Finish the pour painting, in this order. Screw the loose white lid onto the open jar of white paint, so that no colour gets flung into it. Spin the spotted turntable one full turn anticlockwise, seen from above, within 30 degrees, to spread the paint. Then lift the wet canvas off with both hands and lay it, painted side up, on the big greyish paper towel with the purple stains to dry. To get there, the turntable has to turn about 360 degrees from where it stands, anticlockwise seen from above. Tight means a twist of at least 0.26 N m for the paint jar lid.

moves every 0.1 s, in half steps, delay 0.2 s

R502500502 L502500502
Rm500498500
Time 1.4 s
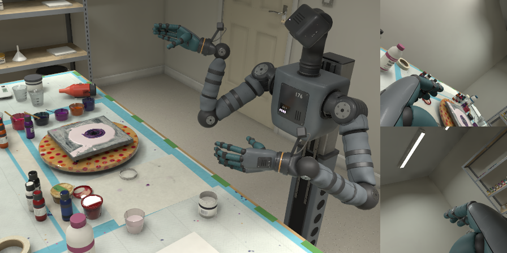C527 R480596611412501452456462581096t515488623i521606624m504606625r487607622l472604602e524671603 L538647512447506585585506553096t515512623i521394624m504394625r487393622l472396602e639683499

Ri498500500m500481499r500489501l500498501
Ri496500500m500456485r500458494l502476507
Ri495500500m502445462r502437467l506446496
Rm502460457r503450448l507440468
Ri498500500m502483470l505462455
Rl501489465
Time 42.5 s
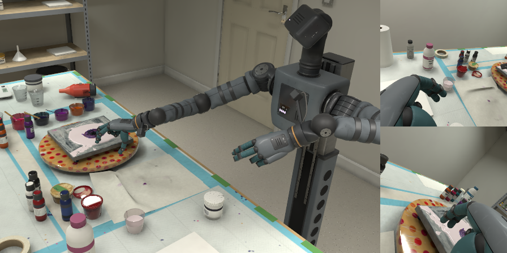C527 R433690575459591508411458518076t515501624i524593626m506592625r490540566l479539560e518665620 L547647498463571560585500552076t515499625i523408626m506408626r490460566l478461560e654621482

Rt530518500i501517495m500510501r500499505l500499501
Rt552545488i501531488m499530497r498509534l499500516
Rt550568469i502538480m498543489r493550554l492520539
Rt518577455i501529481m498545478r493595531l483564536
Rt488561460m499526484r494594495l480577510
Rt480535476i501508492m500512490l487556489
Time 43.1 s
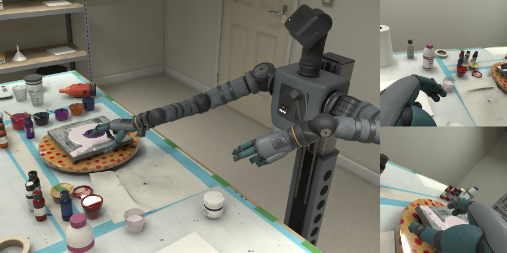C527 R433690575459591508411458518059t575556606i526629610m505631619r486567616l476548591e518665620 L547647498463571560585500552076t515499625i523408626m506408626r490460566l478461560e654621482

Rt493510492i499501500m500501499l496521488
Rt498496504i494479517m499479513r501495504l500503498
Rt495479512i490445528m499432517r502456521l502483510
Rt483466513i493421521m501404483r506411504l511441507
Rt471457503i497432506m502424456r507412464l517426478
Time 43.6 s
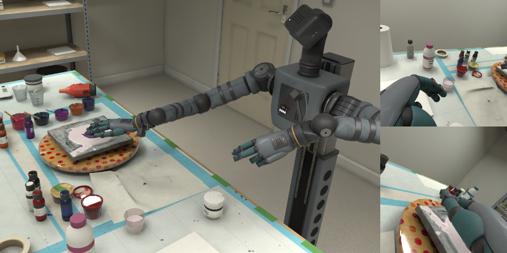C527 R433690575459591508411458518017t559599578i522628612m504635616r483638605l459616592e518665620 L547646498463571560585500552076t515499625i523408626m506408626r490460566l478461560e654621482

Rt470462494m503466456r505447449l514447461
Rt479475494m501493479l509482466
Rt490488497
Rt498497499i500497499m500499497r500500495l501500494
R502514502t498499498l500500496
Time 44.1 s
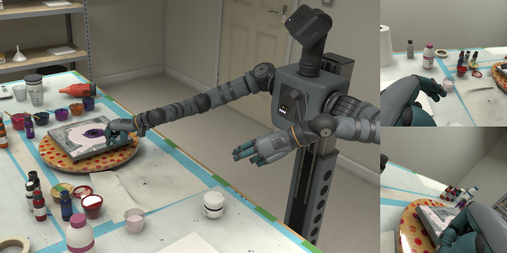C527 R433690575459591508411458518000t523545582i517549625m506544576r490540570l478539564e518665620 L547646498463571560585500552076t515499625i523408626m506408626r490460566l478461560e654621482

R502538502i500499500
R502556502r500500499
R502556502
R502546502
R502534502
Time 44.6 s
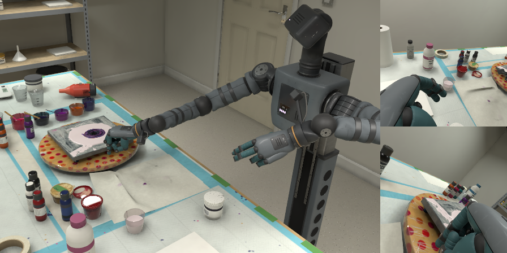C527 R433699575459591508411458518000t521545580i517548625m506543574r490540566l478539560e519667619 L547647498463571560585500552076t515499625i523408626m506408626r490460566l478461560e654621482

R510520510
R526508522
R542508544500498498500
R556508568500496498500
R558508586502496498500e524496608
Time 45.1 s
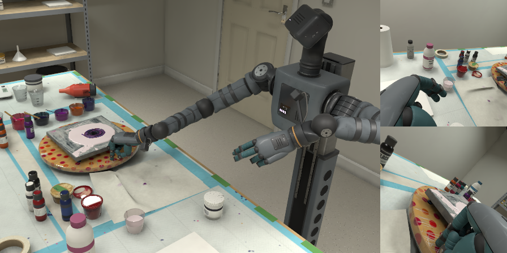C527 R436704578458590508411457517000t521545580i517549625m506543574r490540566l478539560e521671622 L548646498463571560585501552076t515499625i523408626m506408626r490460566l478461560e654621482

R552508596502496498500i500498499e524478610
R540508600500494498500
R528508604500494496500i500499500
R516508604502496496500i500498499
R504508604502496498500
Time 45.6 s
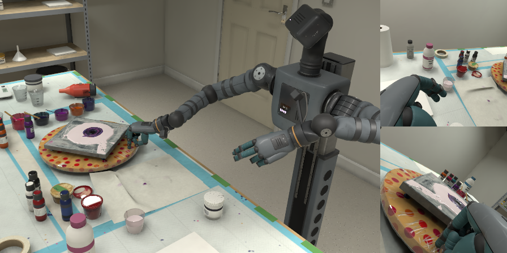C527 R450704604457590505411457512000t521545580i517548624m506543574r490540566l478539560e529664656 L547646498463571560586501552076t515499625i523408626m506408626r490460566l478461560e653621482

R490508604500494498500i500497499
R478508604500494496500i500499500
R464508598502496496500i500498500
R452508592502496498500i500499500
R444508584500494500500
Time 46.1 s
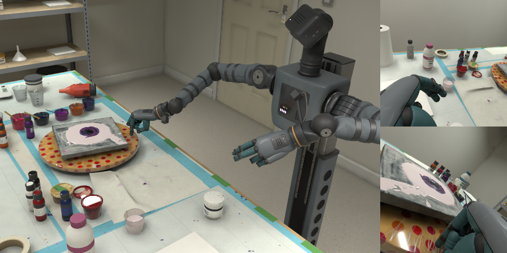C527 R445704631458590504410457508000t521545580i517548625m506543574r490540566l478539560e534646670 L547646498463571560585501552076t515499625i523408626m506408626r490460566l478461560e653621482

R438508574
R442506558500496498500
R452508542
R464506526502498500500
R480506514
